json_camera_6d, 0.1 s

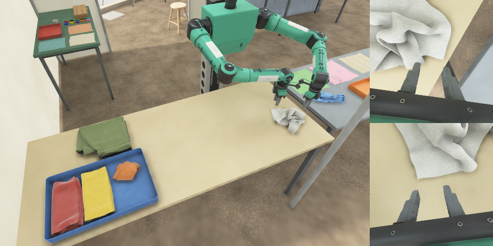R 611 -144 1498, 1 70 72, -9 72 -69, 42. L 798 -119 1470, 1 69 72, 80 -43 41, 38. Base. Camera 1870, -2 -70 -72
{"right": {"position": [0.611, -0.144, 1.498], "rotation": [0.996, 0.057, -0.072, -0.091, 0.716, -0.693], "gripper": 0.042}, "left": {"position": [0.798, -0.119, 1.470], "rotation": [-0.594, -0.574, 0.563, 0.804, -0.434, 0.406], "gripper": 0.038}, "base": [0.000, 0.000, 0.000]}

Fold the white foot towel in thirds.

{"right": {"position": [0.618, -0.118, 1.532], "rotation": [0.991, 0.084, -0.106, -0.135, 0.709, -0.692], "gripper": 0.042}, "left": {"position": [0.801, -0.094, 1.504], "rotation": [-0.537, -0.604, 0.589, 0.844, -0.393, 0.366], "gripper": 0.038}, "base": [0.000, 0.000, 0.000]}
